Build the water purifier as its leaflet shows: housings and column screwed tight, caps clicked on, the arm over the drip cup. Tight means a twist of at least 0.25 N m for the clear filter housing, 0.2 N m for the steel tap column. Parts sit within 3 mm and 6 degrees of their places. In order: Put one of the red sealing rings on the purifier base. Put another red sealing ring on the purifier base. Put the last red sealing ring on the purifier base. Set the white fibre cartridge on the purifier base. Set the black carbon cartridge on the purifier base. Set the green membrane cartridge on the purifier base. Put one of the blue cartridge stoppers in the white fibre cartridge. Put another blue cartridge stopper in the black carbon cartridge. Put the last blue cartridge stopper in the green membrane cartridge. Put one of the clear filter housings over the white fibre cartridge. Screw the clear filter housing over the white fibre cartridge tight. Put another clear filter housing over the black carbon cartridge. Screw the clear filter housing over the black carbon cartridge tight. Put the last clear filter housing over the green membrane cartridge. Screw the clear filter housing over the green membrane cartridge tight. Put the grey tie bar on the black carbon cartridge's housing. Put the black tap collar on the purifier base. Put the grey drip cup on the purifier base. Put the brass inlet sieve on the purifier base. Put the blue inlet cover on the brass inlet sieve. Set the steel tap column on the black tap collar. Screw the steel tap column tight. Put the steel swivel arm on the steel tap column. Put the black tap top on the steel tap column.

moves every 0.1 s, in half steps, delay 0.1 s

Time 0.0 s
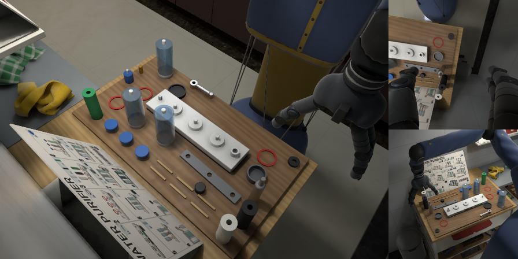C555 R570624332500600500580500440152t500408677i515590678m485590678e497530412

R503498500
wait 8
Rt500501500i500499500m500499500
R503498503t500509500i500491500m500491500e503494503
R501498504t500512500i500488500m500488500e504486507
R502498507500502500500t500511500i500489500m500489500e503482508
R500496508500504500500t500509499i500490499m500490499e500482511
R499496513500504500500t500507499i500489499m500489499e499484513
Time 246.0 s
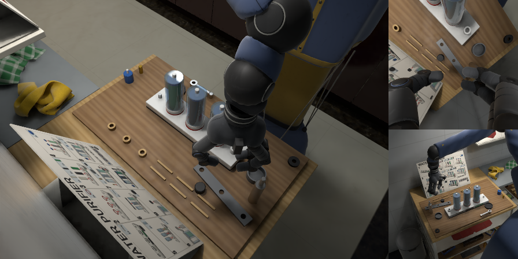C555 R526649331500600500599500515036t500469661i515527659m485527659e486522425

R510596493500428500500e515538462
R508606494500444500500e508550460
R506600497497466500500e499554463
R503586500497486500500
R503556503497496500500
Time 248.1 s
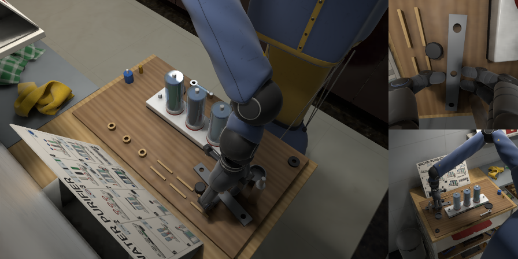C555 R527686328499600500578501563029t500473657i515524660m485524660e487540413

Ri500495500m500495500
Rt500499501i500499500m500499500
Rt500501500i500498499m500499499
Rt500502499
R503504503m500498499
R504498501
R504492501
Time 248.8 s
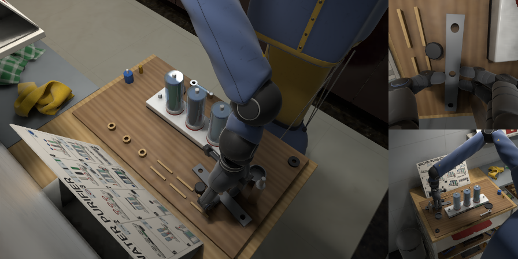C555 R527686328499600500578500563025t500474658i515521660m485522660e487540413

R504486501t500503500i500497499m500497499
R501482501e504490501
R501480501t500503499i500497499m500497499
R503480500t500504499i500496499
R503486500m500496499
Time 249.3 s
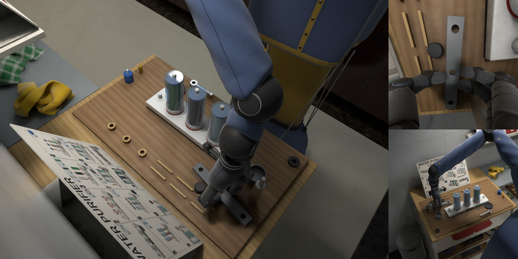C555 R528683329500600500578500563019t500477657i515518659m485518659e487537414

R503492500t500503499i500497499m500497499
Rt500502501i500498501m500499501
Rt500503501i500497501m500497501
Rt500504501i500497501
Rt500504501i500496501m500496501
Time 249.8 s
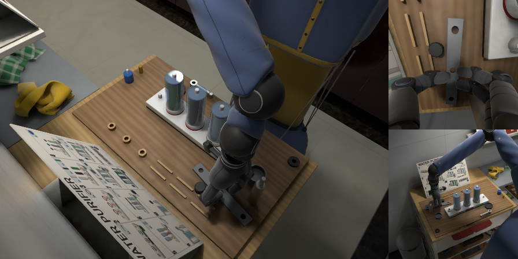C555 R528682329500600500578500563010t500481658i515514660m485515660e487537414

Rt500504500i500495500m500496500
Rt500504500i500495500m500495500
Rt500504500i500495500m500495500
Rt500498500i500505500m500504500
Rt500488500i500515500m500514500
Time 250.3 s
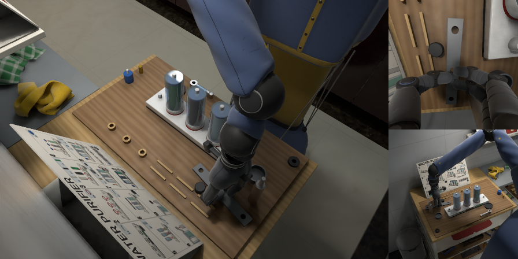C555 R528682329500600500578500563000t500486658i515509660m485510660e487537414

Rt500483500i500519500m500519500
Ri500515500
Ri500509500
hold
hold
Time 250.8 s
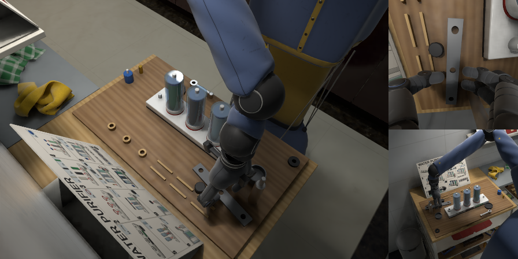C555 R528682329500600500578500563036t500470658i515529660m485529660e487537414

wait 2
R500502503
R497510506499498501500
R497514506
R500514503
R503510500
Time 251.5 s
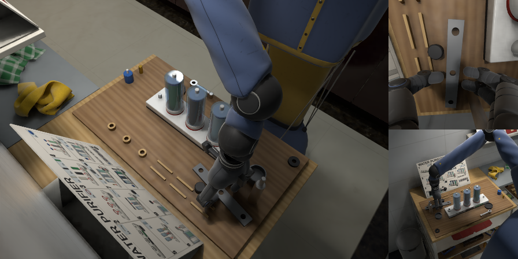C555 R527684329500600500577500564037t500469658i515529660m485529660e487538414

R503506500
hold
hold
Rt500507500i500495500m500495500
hold
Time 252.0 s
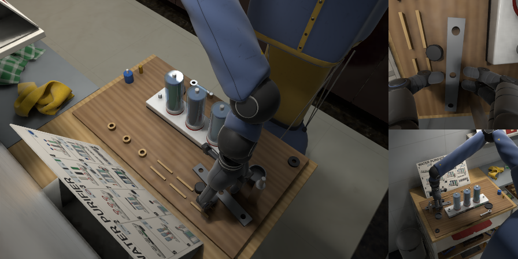C555 R527686329500600500577500564035t500471658i515529660m485528660e486539413

Ri500495500m500495500
Ri500495500m500495500
Rt500501500i500495500m500495500
Rt500497500i500495500m500499500
Rt500499499i500500499
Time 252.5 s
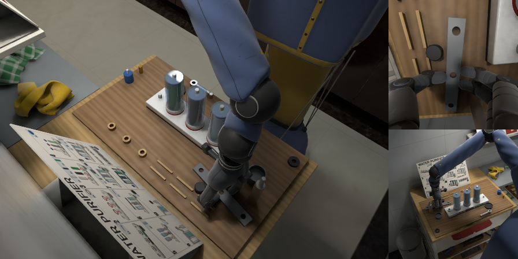C555 R527686329500600500577500564024t500475659i515522661m485522660e486539413

Rt500501499i500499499m500499499
hold
Rt500503499i500498499m500497499
hold
R506498500500498500500
R508498497500494500500i500498500
R513500496500490500500
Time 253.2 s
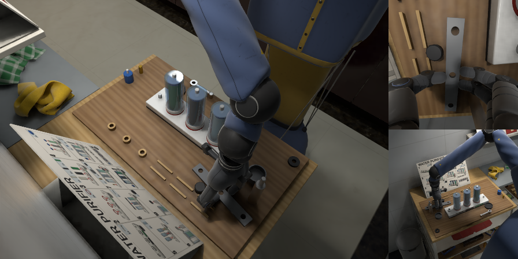C555 R527686329500600500576500564023t500475658i515521659m485521659e487539413

R517500494500486500500t500503499
R518500493500484500500i500498500
R520500491500484500500
R517500491500486500500t500505498i500497499m500497499
R515500493500488500500e501516490
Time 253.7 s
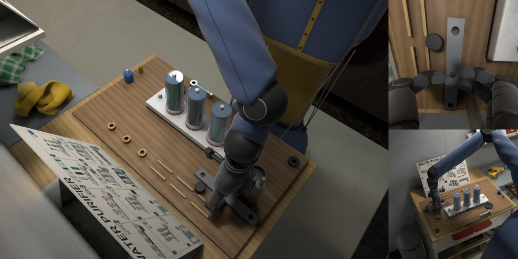C555 R531686327500600500567500574023t500475658i515520659m485520659e491539411

R513500496500490500500e490524493
R507500498499494501500e490522496
hold
R503500500t500503499i500498500m500498500
Rt500501500i500499500m500499500
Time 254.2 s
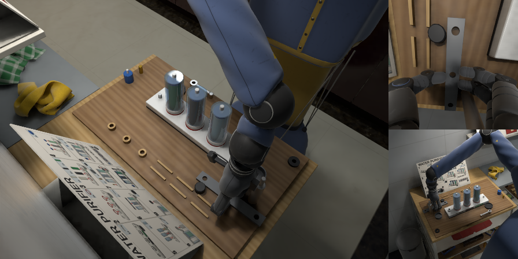C555 R533686326500600500563500578022t500475658i515520659m485520659e489541410

Rt500499500i500501500m500501500
Rt500497500i500503500m500503500
Rt500495500i500505500m500505500
Rt500495500i500506500m500506500
Rt500497500i500505500m500505500
Rt500499500
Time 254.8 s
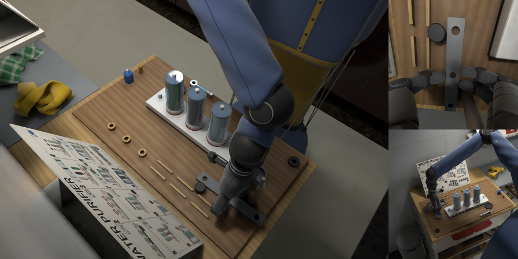C555 R533686326500600500563500578032t500471658i515525659m485525659e489541410

hold
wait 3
R503500500
R503504500
R501506501
R501504501
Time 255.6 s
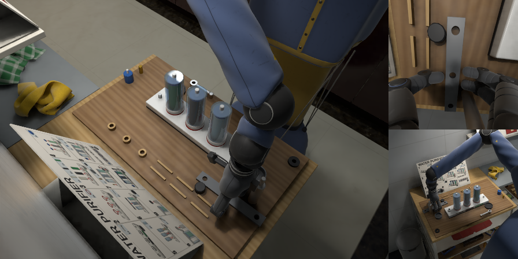C555 R533687326500600500563500578035t500470658i515528660m485528660e489542410

R503502500
Ri500501501m500501501
Rt500501500
hold
Rt500506500i500496501m500496501
hold
R501502501500500500500i500496501m500496501
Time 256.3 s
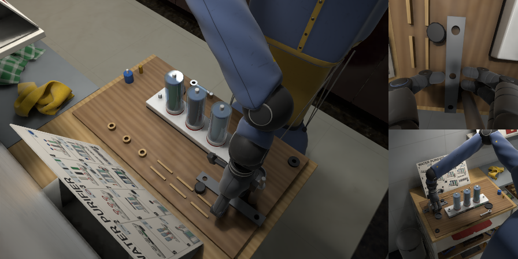C555 R533687326500600500563500578029t500474658i515525660m485525660e489542410

R501502501t500499500i500495500m500495500
Ri500499500m500499500
Rt500501499i500498499m500498499
R503500500t500505498i500498499m500498499
Ri500497499m500497499
R503500500t500506498i500496499m500496499
hold
hold
Rm500495499
Ri500495499
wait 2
R501494501
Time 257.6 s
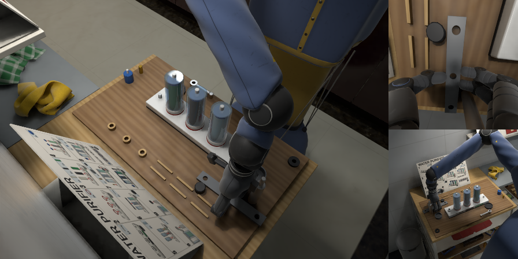C555 R533687326500600500563500578025t500475658i515523659m485523660e489542410

R501488501
R503484500
R503480500
R503480500
R501482501
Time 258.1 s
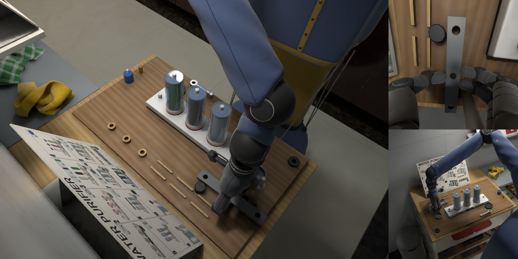C555 R533684326500600500563500578025t500475658i515523660m485523660e489540411

R501488501
R501492499
hold
hold
hold
R501490501
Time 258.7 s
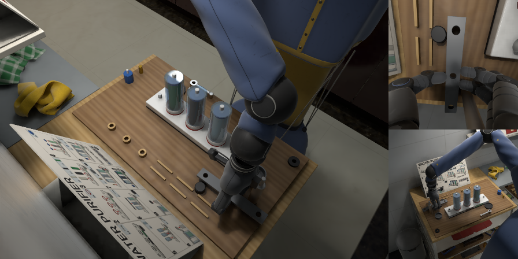C555 R533682326500600500563500578025t500475658i515523660m485523660e489539412

R501482501
R503476500
R504474501
R504476501
R503474500
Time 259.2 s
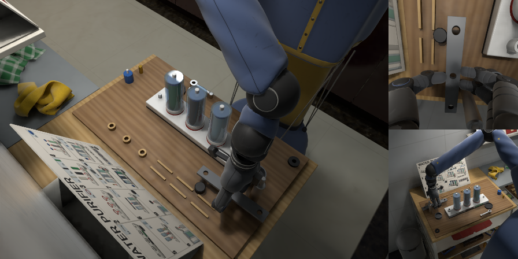C555 R533677326500600500563500578025t500475658i515523660m485523660e489536413

R503450500e507474510
R501422501e510454521
R499398510e506442534
R493388524e498438545
R481384551e483430567
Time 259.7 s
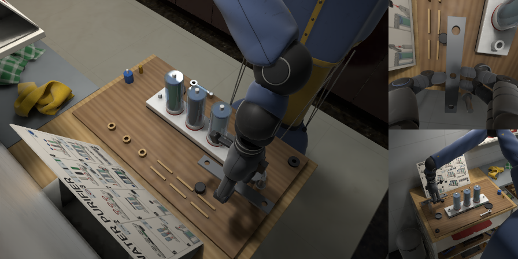C555 R532659328500600499563501578025t500475658i515523660m485523660e490522422

R469388576501502499500e468428585
R461406595
R458430604503502500500
R459460605503502500500
R459484605503504500500e445482586
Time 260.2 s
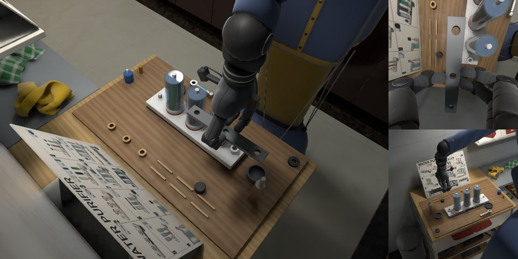C555 R523635351500600499564501577025t500475658i515523660m485523660e477507449

R458498607e446490584
R459500605503502500500e448496586
R465508597503502500500e452504576
R470516583503502500500e457508562
R480518556
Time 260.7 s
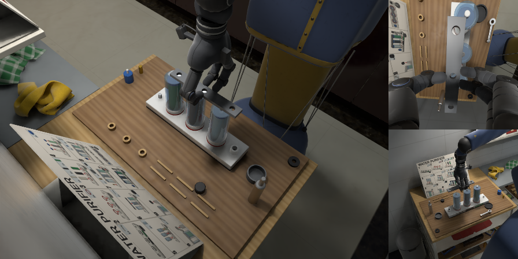C555 R511635378500600499566501575025t500475658i515523660m485523660e464505471

R491512527
R499510510
R503508503
R504506501
hold
